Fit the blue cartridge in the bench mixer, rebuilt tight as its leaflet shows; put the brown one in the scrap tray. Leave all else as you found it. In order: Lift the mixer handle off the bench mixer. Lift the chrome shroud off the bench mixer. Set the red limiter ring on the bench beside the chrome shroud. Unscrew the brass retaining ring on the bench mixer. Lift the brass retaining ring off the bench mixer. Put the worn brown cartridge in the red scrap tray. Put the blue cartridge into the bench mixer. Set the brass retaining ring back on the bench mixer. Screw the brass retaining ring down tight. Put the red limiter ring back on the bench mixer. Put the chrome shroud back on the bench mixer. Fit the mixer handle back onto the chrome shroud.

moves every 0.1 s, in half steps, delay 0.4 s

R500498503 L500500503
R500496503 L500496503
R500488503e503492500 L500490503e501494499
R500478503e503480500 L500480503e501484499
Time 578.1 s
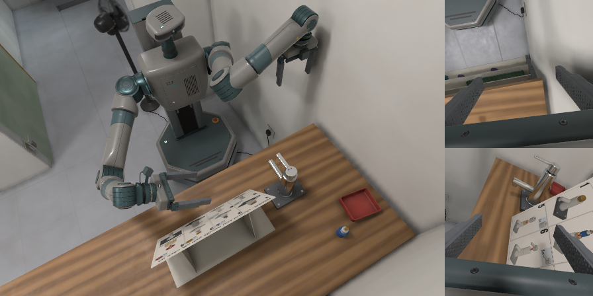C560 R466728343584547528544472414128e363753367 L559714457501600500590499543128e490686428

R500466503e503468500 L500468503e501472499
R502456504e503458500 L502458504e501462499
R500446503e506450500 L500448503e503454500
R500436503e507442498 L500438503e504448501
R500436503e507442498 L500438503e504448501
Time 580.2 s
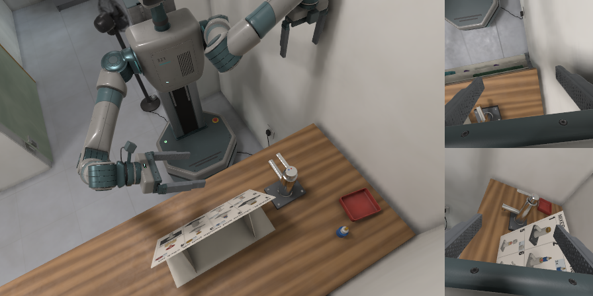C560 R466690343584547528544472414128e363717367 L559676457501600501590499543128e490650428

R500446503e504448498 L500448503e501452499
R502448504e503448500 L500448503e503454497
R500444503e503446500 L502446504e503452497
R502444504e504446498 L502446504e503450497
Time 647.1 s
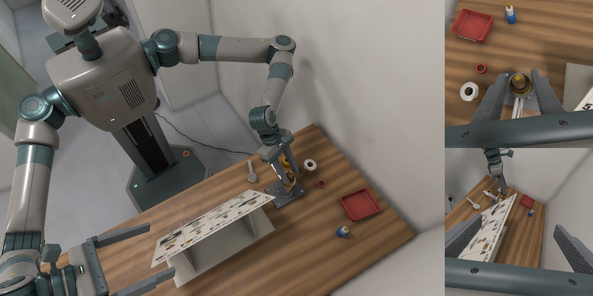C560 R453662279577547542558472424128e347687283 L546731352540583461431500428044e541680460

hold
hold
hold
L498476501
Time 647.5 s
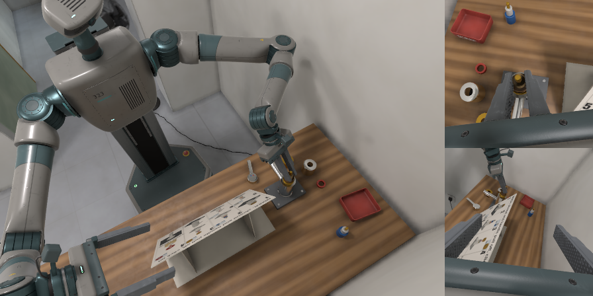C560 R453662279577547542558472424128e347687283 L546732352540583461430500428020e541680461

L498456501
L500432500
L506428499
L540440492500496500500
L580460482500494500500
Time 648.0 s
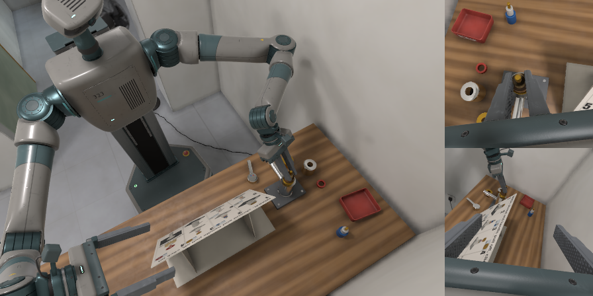C560 R454662279577547542558472424128e347687283 L546730352540583461431500428020e541680461

L614478474500492500500
L630490471499494498500
L636496470499494498500e500492467
L636498470498494496500e499492461
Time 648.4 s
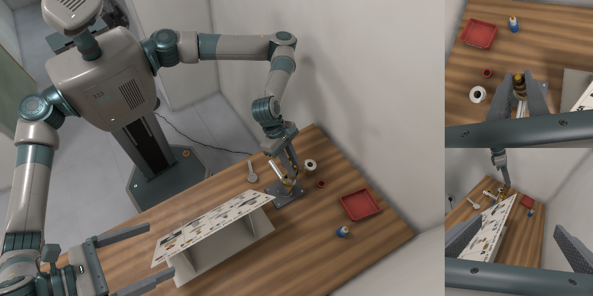C560 R453662279577547542558472424128e347687283 L550720351540583462431500427020e542675460

L636496470498492496500e497494448
L636498470498492496500
L635514471499492498500
L629532474499492498500
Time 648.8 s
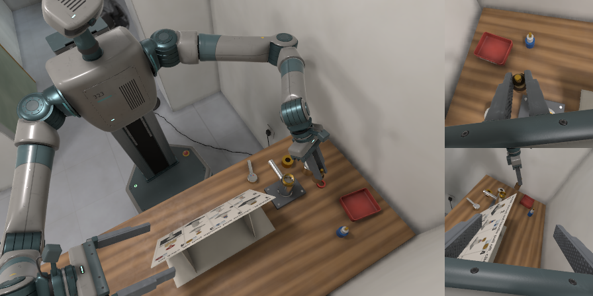C560 R454662279577547542558472424128e347687283 L572718346541584464434500425020e542674456

L615560476498492496500
L597586480498490496500
L567608488500492496500
L543614493500492496500
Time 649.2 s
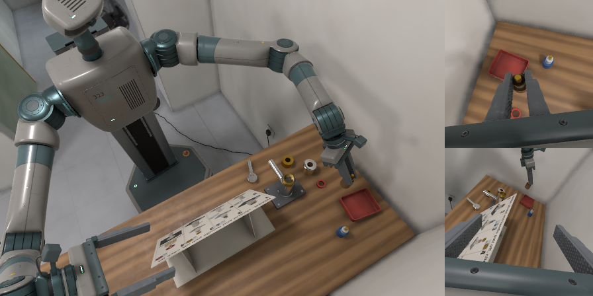C560 R453662279577547542558472424128e347687283 L595719341542584465437499422020e541673447

L519600498501494497500
L507576501
L498544501
L497520504499498498500
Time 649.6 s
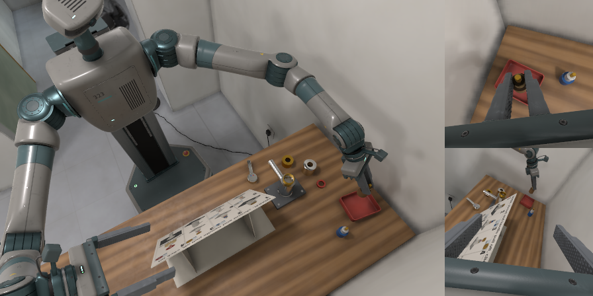C560 R454662279577547542558472424128e347687283 L612734338544583467441499419020e539678435

hold
hold
hold
L496516502
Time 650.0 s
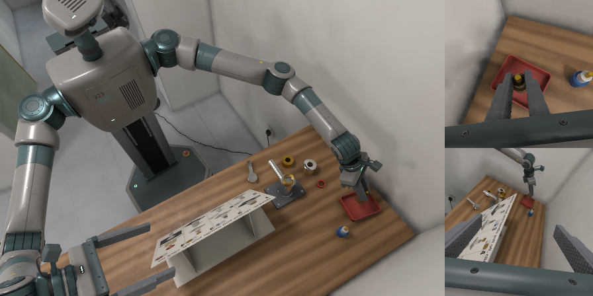C560 R454662279577547542558472424128e347687283 L614747337546583468443500418020e537685431

L497534504
L497550504
L497552504
L496546502
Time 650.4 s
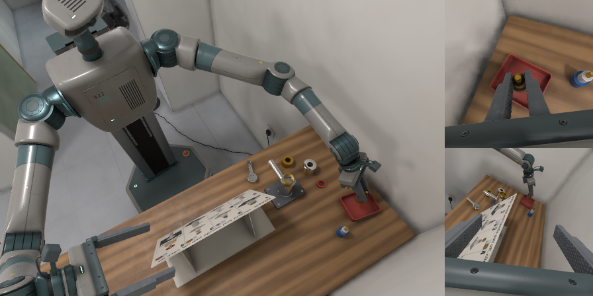C560 R453662279577547542558472424128e347687283 L613747337546583468444500417020e537686432

L496538502
L496520502
L496508502
hold
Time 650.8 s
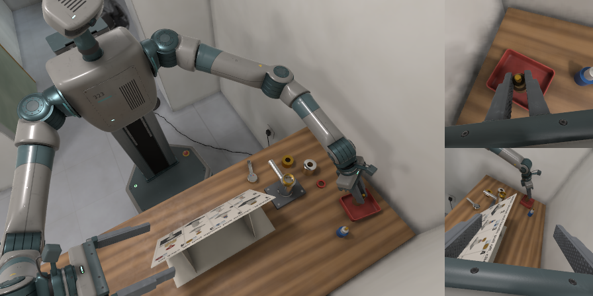C560 R454662279577547542558472424128e347687283 L614756338546583468444500417020e536689431

hold
L497500504501500502524
hold
hold
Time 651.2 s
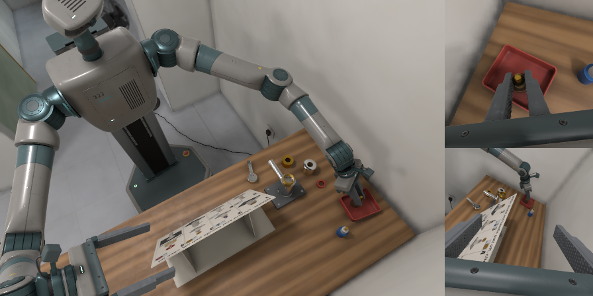C560 R453662279577547542558472424128e347687283 L613760338546583468444500417020e535691430

L498496501
hold
hold
hold
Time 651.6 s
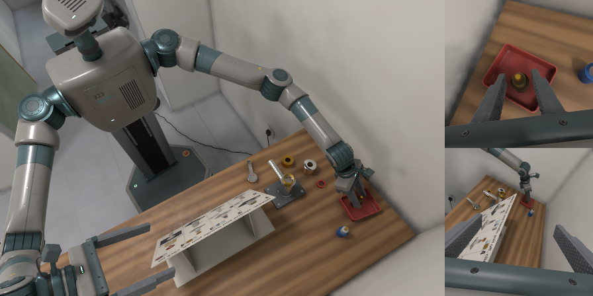C560 R454662279577547542558472424128e347687283 L613760338546583468444500417044e535692430

L496476502
L496454502
L496422502499502498500
L492408493499506498500
L474420464500510500500
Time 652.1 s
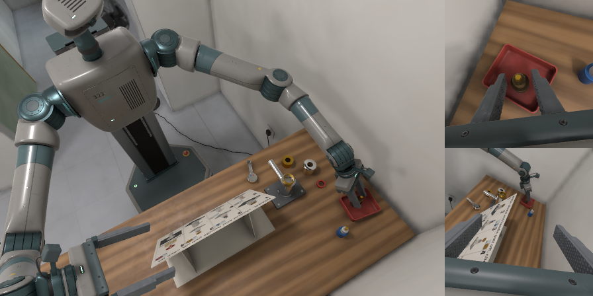C560 R453662279577547542558472424128e347687283 L613760338546583469444500417044e535692430

L453450434500512500500
L435478407500514500500
L429492399500514500500
L431496402500514500500
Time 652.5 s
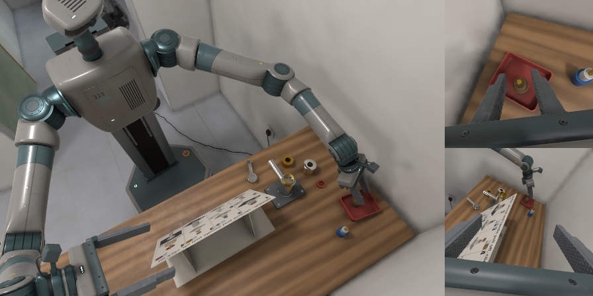C560 R453662279577547542558472424128e347687283 L613748337546583467442500419044e537687432

L435496411500512500500
L447496432500510500500
L461496450
L478498473
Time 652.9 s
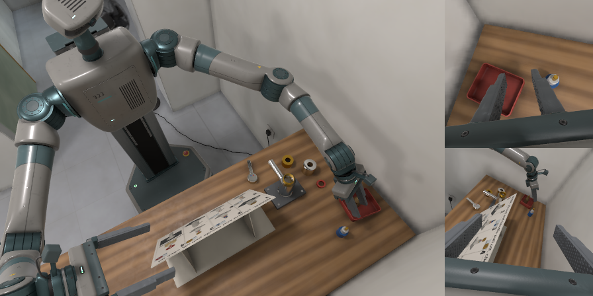C560 R453662279577547542558472424128e347687283 L603744322543583464436500423044e535685424

L488498488
hold
hold
hold
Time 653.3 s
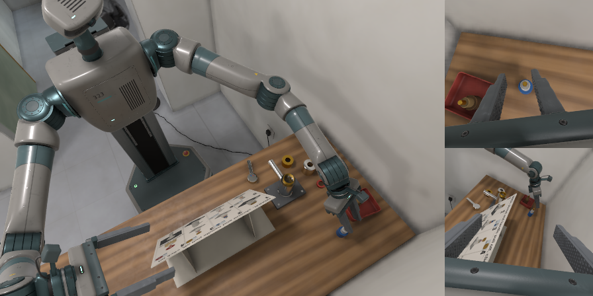C560 R453662279577547542558472424128e347687283 L595744310541583462432500427044e531685414

hold
L498520501
L497542504
L497568504
L497576504499502498500
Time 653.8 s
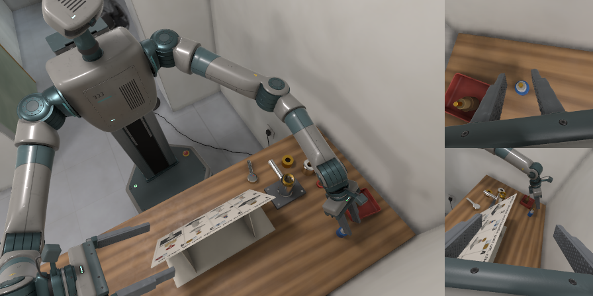C560 R453662279577547542558472424128e347687283 L594744309541583462432500427044e530685412

L496568502
L497552504
L497528504
hold
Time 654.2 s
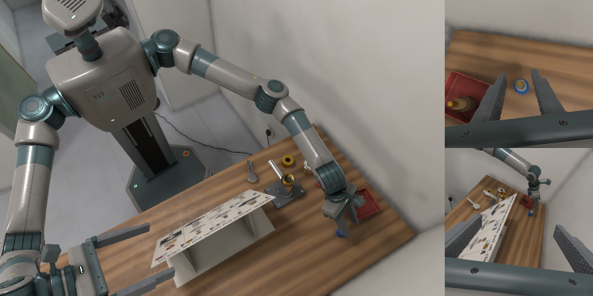C560 R453662279577547542558472424128e347687283 L594750309540583462432500427044e529688412

hold
hold
hold
hold
